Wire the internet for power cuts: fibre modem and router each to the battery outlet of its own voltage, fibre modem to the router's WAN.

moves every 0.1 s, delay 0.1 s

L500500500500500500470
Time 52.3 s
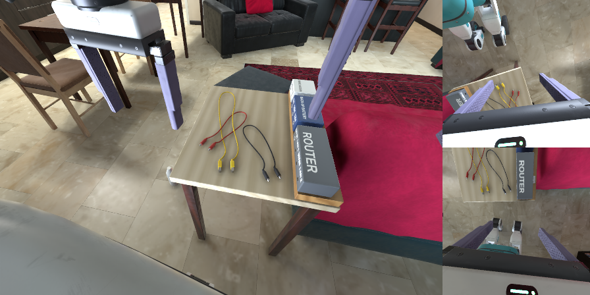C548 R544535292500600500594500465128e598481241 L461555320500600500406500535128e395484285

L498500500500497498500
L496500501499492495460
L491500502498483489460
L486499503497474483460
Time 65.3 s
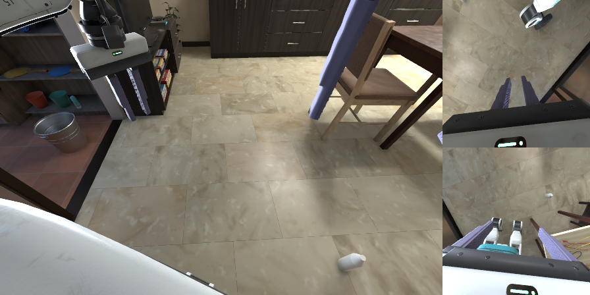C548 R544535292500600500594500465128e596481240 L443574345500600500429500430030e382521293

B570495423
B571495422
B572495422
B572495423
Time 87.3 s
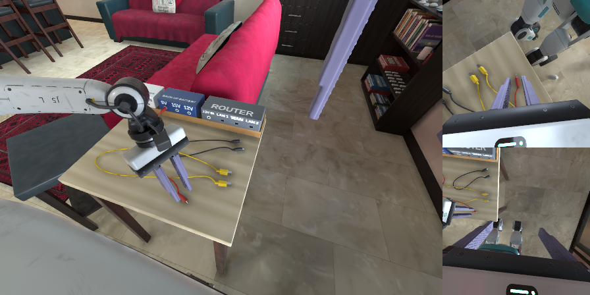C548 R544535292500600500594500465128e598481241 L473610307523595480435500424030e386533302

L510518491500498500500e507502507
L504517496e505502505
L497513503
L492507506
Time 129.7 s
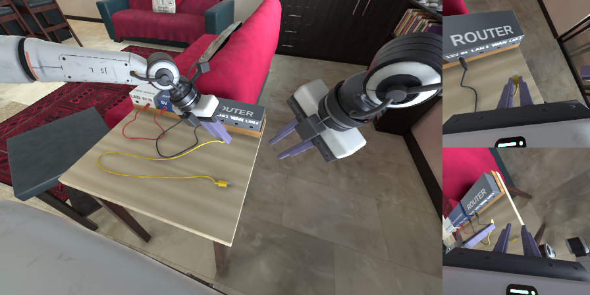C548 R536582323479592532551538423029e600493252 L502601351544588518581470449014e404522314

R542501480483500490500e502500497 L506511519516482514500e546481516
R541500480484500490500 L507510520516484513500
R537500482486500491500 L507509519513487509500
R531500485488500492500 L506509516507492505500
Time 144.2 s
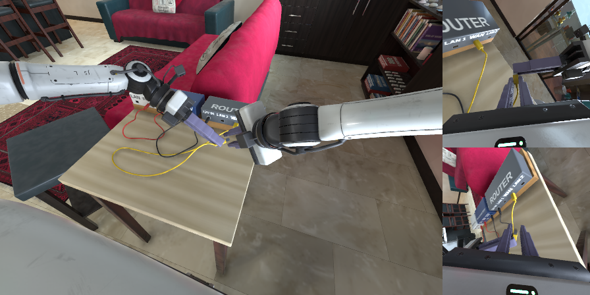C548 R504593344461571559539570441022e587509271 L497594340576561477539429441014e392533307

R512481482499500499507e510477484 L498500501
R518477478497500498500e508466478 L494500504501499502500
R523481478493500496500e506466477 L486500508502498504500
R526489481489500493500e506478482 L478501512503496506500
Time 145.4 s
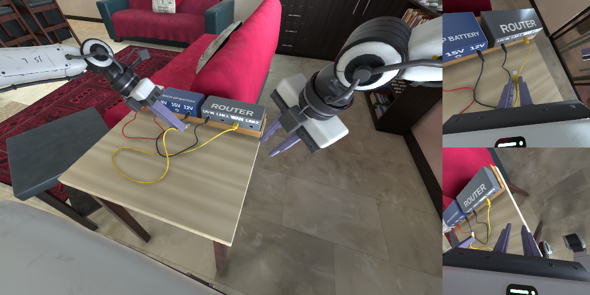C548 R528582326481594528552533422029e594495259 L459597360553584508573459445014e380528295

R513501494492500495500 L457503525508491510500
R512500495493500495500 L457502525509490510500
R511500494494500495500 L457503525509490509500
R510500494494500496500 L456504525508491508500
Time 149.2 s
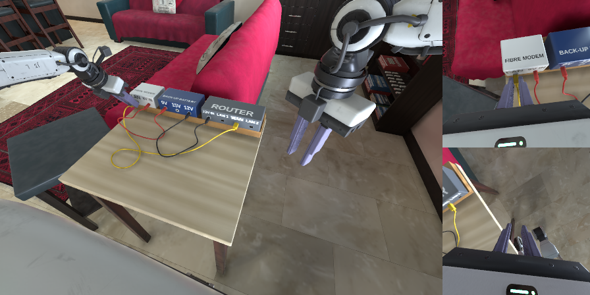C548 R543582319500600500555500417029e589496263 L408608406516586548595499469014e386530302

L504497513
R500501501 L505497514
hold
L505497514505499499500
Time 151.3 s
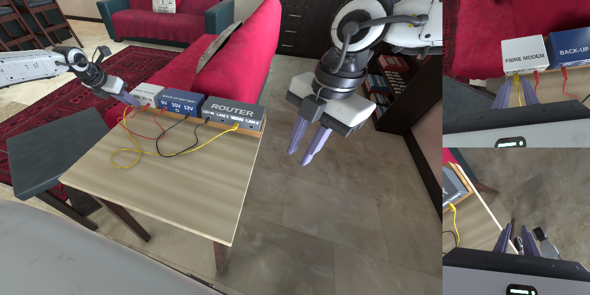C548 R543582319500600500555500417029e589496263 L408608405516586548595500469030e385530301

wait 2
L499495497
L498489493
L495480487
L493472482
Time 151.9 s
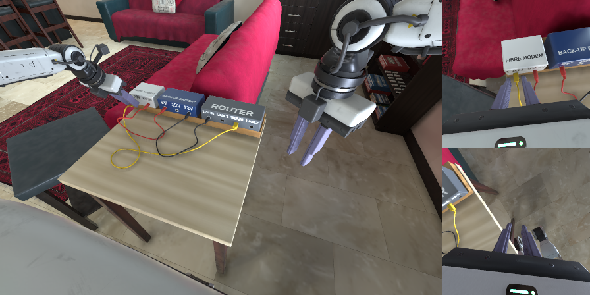C548 R543582319500600500555500417029e589496263 L407605403516586548595500469030e381529297

L492462477
L492457475
L492460477
L493467481
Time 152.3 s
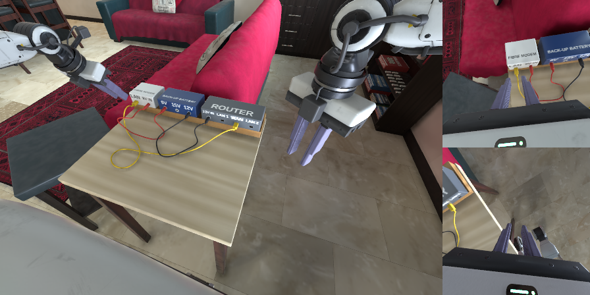C548 R543582319500600500555500417029e589496263 L404588393516586549595500469030e374530286

L496477487
L498486492
L499494497
hold
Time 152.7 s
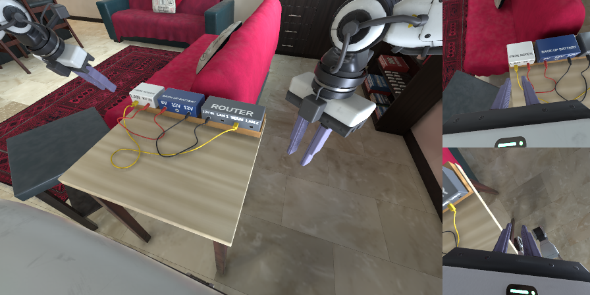C548 R543582319500600500555500417029e589496263 L402579388516586548595500469030e372531283

L500500500
hold
hold
hold
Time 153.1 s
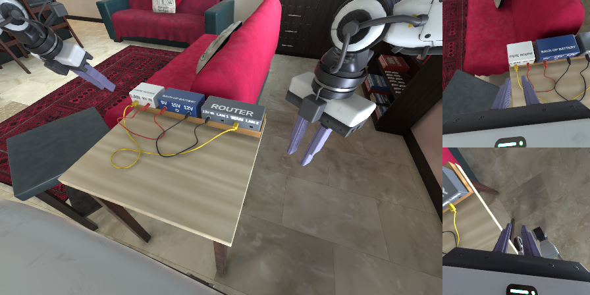C548 R543582319500600500555500417029e589496263 L402579388516586548595500469030e372531283

hold
hold
hold
hold
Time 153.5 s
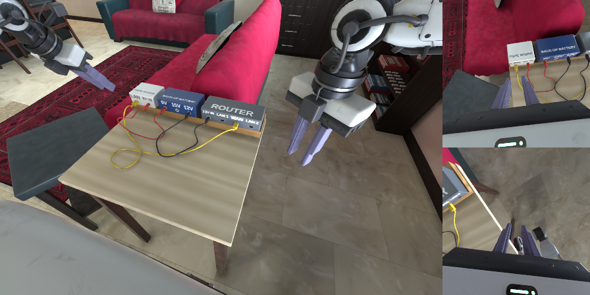C548 R543582319500600500555500417029e589496263 L402579388516586548595500469030e372531283

done
